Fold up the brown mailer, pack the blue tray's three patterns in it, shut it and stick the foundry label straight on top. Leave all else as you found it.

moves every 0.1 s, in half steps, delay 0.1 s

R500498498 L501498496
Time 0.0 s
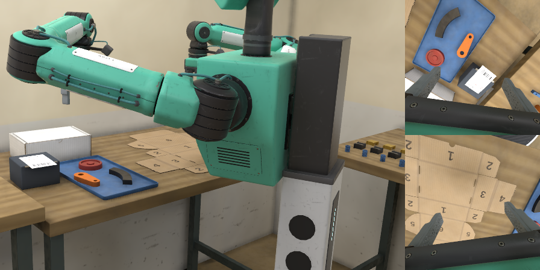C515 R498583699501600500460500408110e581544736 L412577626500600500460500408110e409535533

B499497497
B498488490
R504498499 L504498501 B496476481
B494465472
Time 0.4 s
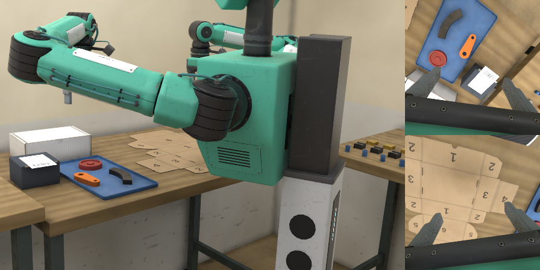C515 R504583704501600500458501409110e589544739 L416577633501600500458501409110e411535541

B491455463
B489447456
B488441452
B487437449
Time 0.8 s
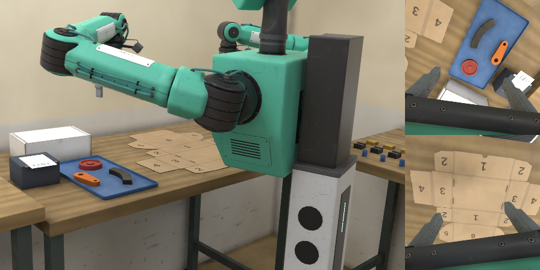C515 R534583727501600499447500415110e622544750 L438577668500600500447500415110e421535577

B487436447
B487437447
B487440449
B489445454
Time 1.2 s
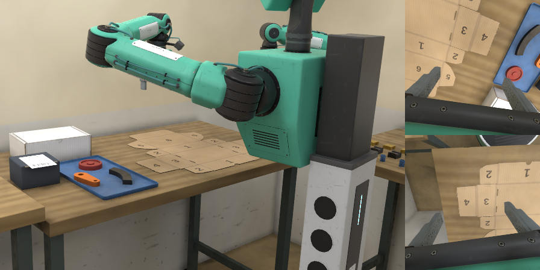C515 R575583750501600499434500425110e665544759 L471577707500600499434500425110e439535619

B491452461
B493461468
B495472477
B497484486
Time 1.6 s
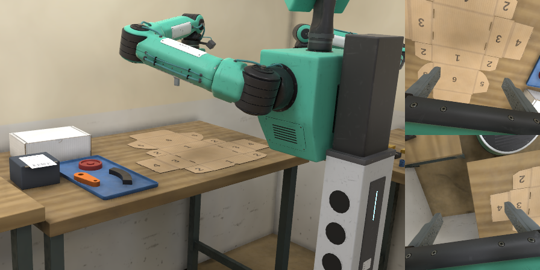C515 R603583761500600499427500432110e693544761 L495577728500600499427500432110e454535643

hold
hold
hold
hold
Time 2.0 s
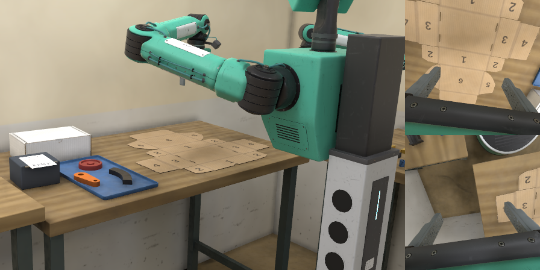C515 R604583761501600499426500432110e695544760 L495577729500600500426500432110e455535645

hold
hold
hold
hold
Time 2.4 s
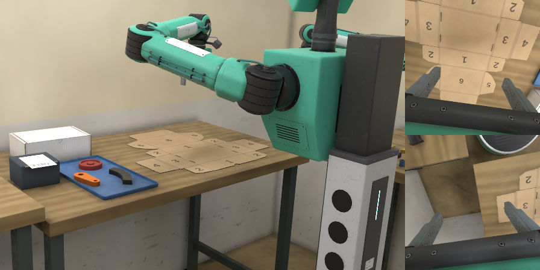C515 R605583761501600499426500432110e695544760 L496577729500600500426500432110e456535646

R451512504500500502490 L465526482502500498486
R403528512497500504481 L432554470505500497471
R378534514 L411568464505498495500
R378532514497498504490e387438544 L413566463505498495482
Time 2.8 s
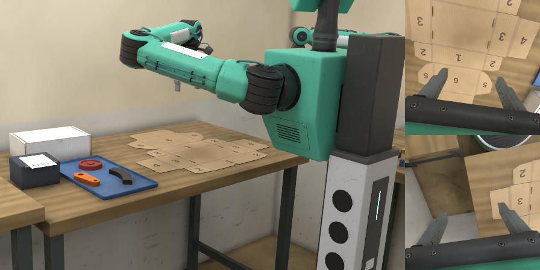C515 R588588764500600498426498432091e681534768 L484586725502600502427503432081e450542637

R382532514497498506500e386450537 L419562464505500495500
R386532515497500506490e383464533 L423560464505500495486
R384534515499500506500e377480530 L421562464505498497500
R382532514499500506491e380488524 L421566466505498497491
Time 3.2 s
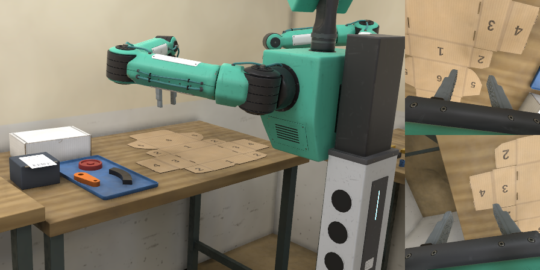C515 R564596768497600496427495432071e657525775 L467600718506600506427508432053e444551623

R382532514497500506500e379496518 L430574470503500496500
R382532514497500506490e380506514 L446582474503500496500
R382534514499498506500e381516510 L470590485
R384536515499498506492e384522504 L491590494
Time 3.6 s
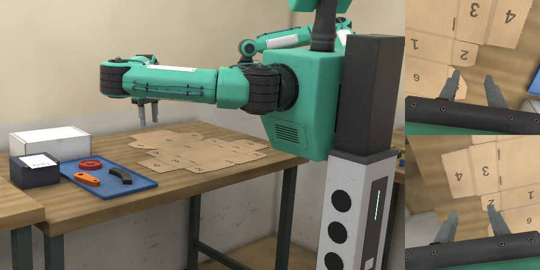C515 R538603771495600494428492432052e631526778 L454618713509599508428512432044e442560615

R396548515499500506500e392532500 L500556498
R411562513e407542498 L502518498
R446582507499500504500e435548501
R477592502e461552505
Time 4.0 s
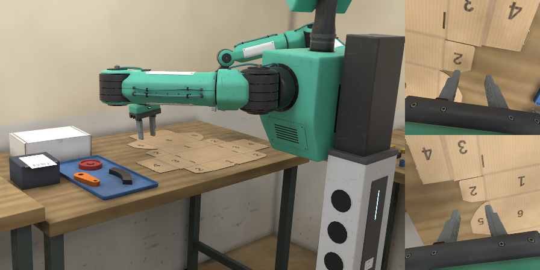C515 R520617774493599492428489431044e613533778 L454626713509599508428512432044e442563615

R498562502e481536505
R502522502
hold
hold
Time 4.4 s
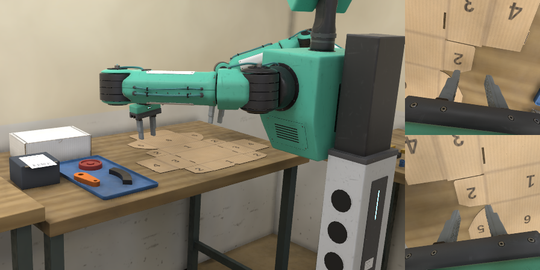C515 R519626774492599492428489431044e611537779 L454626713508599508428511432044e442563615

hold
R502498498
L502496500
L504496501
hold
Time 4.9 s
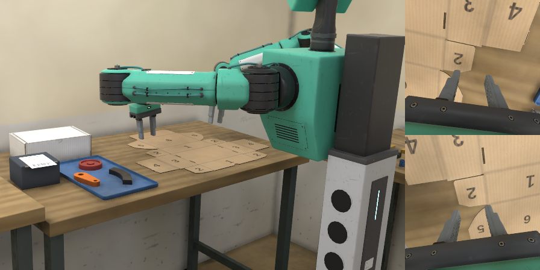C515 R519625774492599493428489431044e611537779 L455626713509599508428511432044e442563616

hold
hold
R513534498 L514532502
R521572497 L525564506
R522584500500502500500e497540506 L527574509
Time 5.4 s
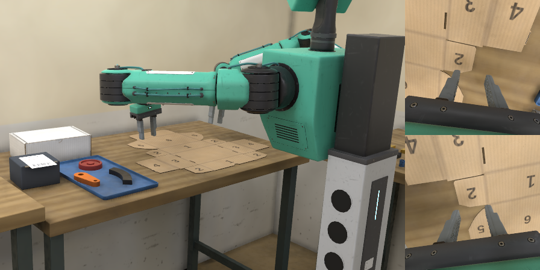C515 R521631774492599493428489431044e611541779 L456630713509599508428511432044e443566617

R518568499e493530503 L521560508
R511548498 L512544500
R505532497 L504530499
R502516498 L502514498
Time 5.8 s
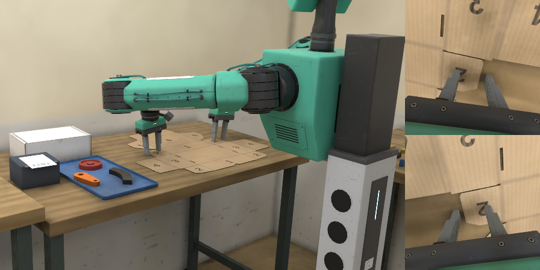C515 R523644774492599493428489432044e611546780 L460642715508599508428511432044e444571619

L502510498
hold
hold
R496506489 L511504508
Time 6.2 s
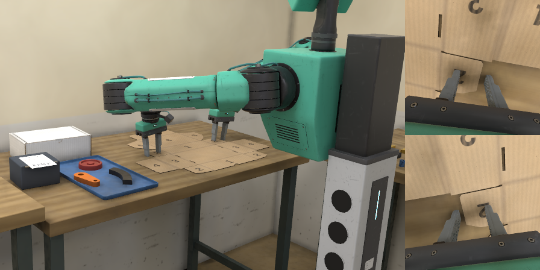C515 R523644774492599494427490432044e610546780 L460642715508599508428511432044e444571619

R491502482 L519500518
R491498480 L519498518
R496496487 L511494506
R498486489495500503500 L508486503
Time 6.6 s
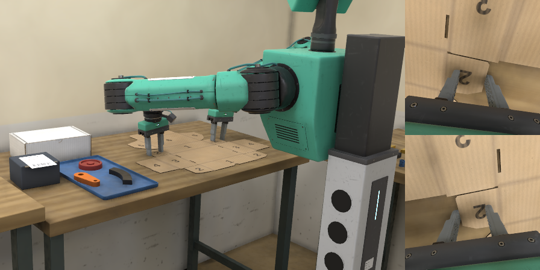C515 R522644773493600494427491432046e609546780 L462642717508600507428510431045e444571622

R496476489 L508476503505502497500
R494464489495500507500 L511464506507502495500
R490458486492500509500 L513458508508500491500
R487458483492500509500e506494501 L516458513510500491500
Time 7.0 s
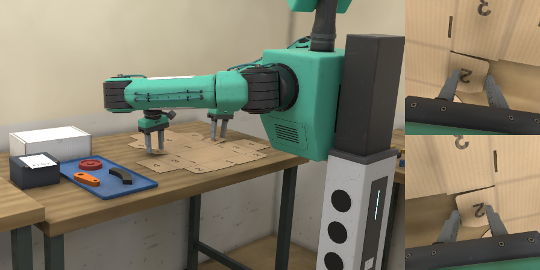C515 R522639772491599492427487432046e612544780 L462638717509599509428513432046e444569620

R488470486492498509500e504496501 L514470511510500491500
R504506501e510512504 L499506496
R520542516495500503500e513530506 L483542481
R516550515498500500500 L485552483500500500500e501520494
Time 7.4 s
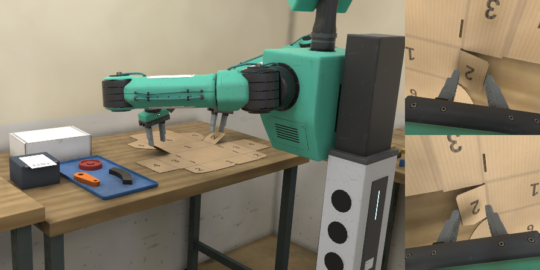C515 R522637771487598488429482432044e614545781 L463636717514598513429519433044e443570617

R506536503502500498500 L495538495498500502500e503510507
R495512491 L508512503
R492490486500500502500 L513488506502500500500
R488468486490500510500 L514466511510500490500
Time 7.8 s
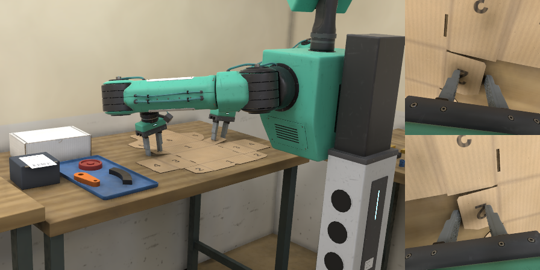C515 R523643772487599488428483432044e613547781 L462642716513598512428517432044e444571618

R487446483481500519500 L516446515519500481500
R476438474475500526500 L528438525524500476500
R466440464475500528500 L541440533525500472500
R457452456476500524500e506522503 L546454542525500474500
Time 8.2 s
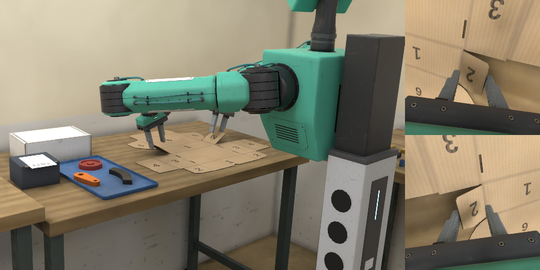C515 R518633768474593476432464436045e621549782 L466631720526593524432536436044e443572614

R454466451478500521500e492522501 L549468545522500479500
R450488449485500518500e478524498 L553490548517500483500
R450508449489500514500e464530496 L555508548512500488500
R457528456492500509500e458534495 L547528543508500491500e510518526
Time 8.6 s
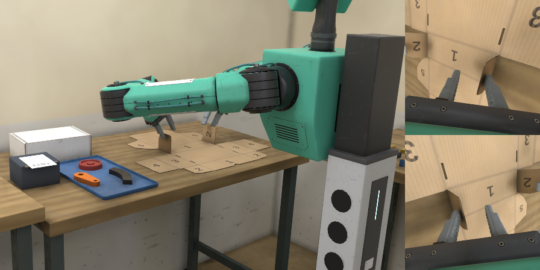C515 R508628758461585464438447442044e617554782 L476627730539584537439554442044e444576618

R465540466495500505500e461536493 L535540532505500495500e513528533
R479546478e468534495 L523544520e509524516
R490542488e479530494 L513542508e511530518
R499524496e486520498 L504524503
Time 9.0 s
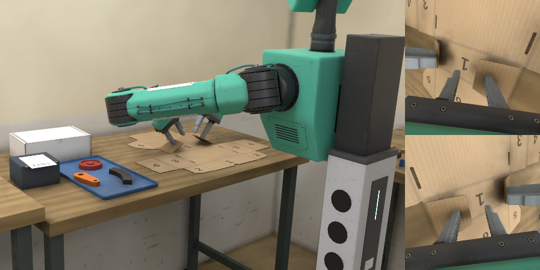C515 R501637752458582461440443444044e611560781 L483635737542582539441558444044e446581623

R502506498e496508499 L500506498e503510505
R508478503e506494501 L495478493e498486498
R518452513e522478504 L487454483e493472485
R545442532502500498500e547472508 L467444456500500502500e492486488
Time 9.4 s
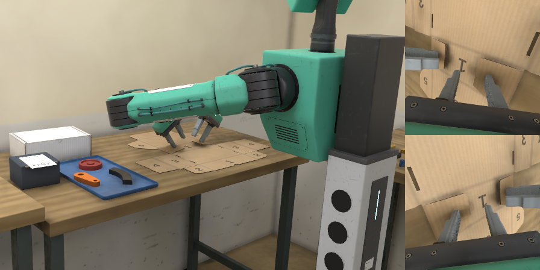C515 R502635753458582461440443444044e613558781 L482634736542582539441557444044e446580621

R573446547505500497500e567470510 L449446430497500506500e482470438
R594466545508500491500e576470509 L451466408492500509500e481462424
R603486536513500486500e570472504 L459484396487500514500
R609500529517500483500e571468500 L466500391483500517500
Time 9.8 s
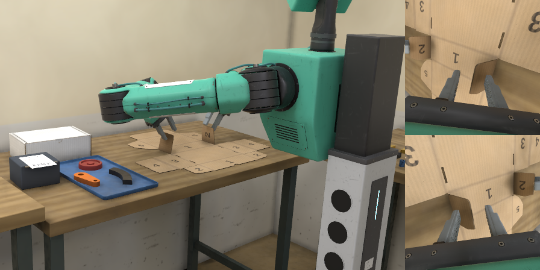C515 R518626762462586465437448442044e630550783 L473625721538586536438552441044e442573605

R613510526518500481500e563470497 L470508389481500519500
R614518524520498477500 L472516390481500519500
R612526523520500477500 L472524390478500521500
R610534523522500475500 L474534392476500522500
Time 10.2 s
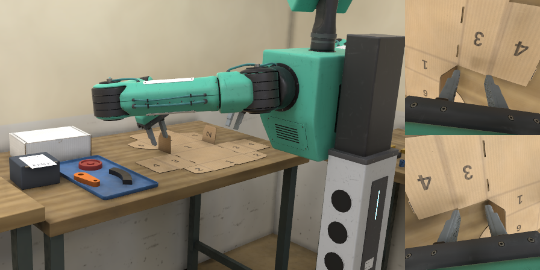C515 R542629767475594477432466435044e645545782 L466628697525594524432534436044e442568589

R604540520522500475500 L477540399478500523500
R573544513518500481500 L484542426483500517500
R542546505510500488500 L493544458488502512500
R518548501505500493500e491526505 L499546484493502507500
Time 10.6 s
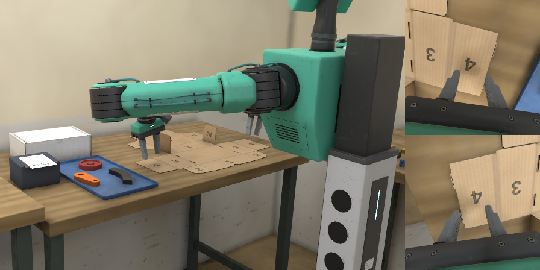C515 R560638770489599491428486432044e651546781 L461636679511599511428515432044e443568582

R505544497503500496500e485530506 L503544494495500503500
R501524496 L504524499
hold
hold
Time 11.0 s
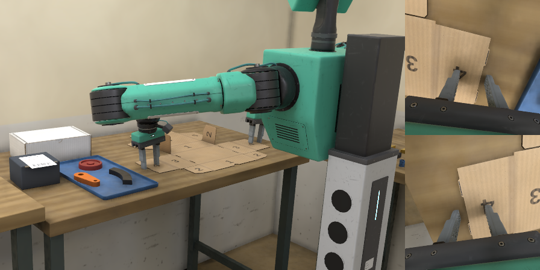C515 R562644770492599493427489432044e649549782 L461642678508599508428511432044e443570583

R491506484 L513504508
R482502473 L520500516
R484500475498500502500 L518498513
R493496485 L509496506502502498500
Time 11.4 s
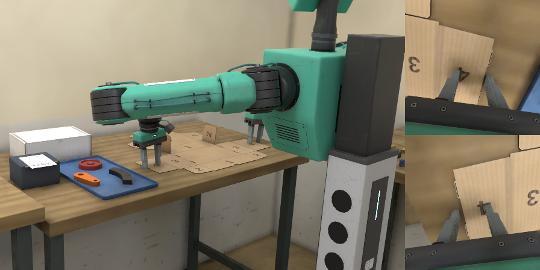C515 R560644768493600493427490432046e647549782 L463642679508599507428510432045e442570585

R496486489 L506486503
R494474489495500505500 L508474503505500497500
R492462488492500509500 L511462506508500491500e499482494
R490456488490500512500 L514456511512500488500e500484488
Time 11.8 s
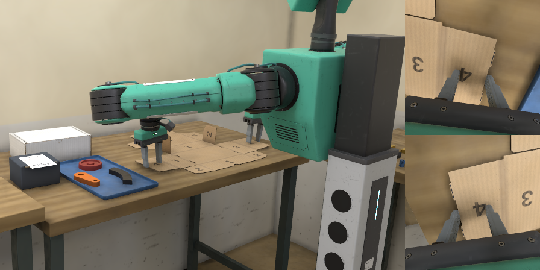C515 R559641767492599492427489432047e649548782 L463639679508599507427511432046e442568584

R485454483485500516500 L518454515515500484500
R481454481485500518500 L523456520517500483500
R474460473487500516500 L528460525515500486500
R469468468e486490502 L535466530
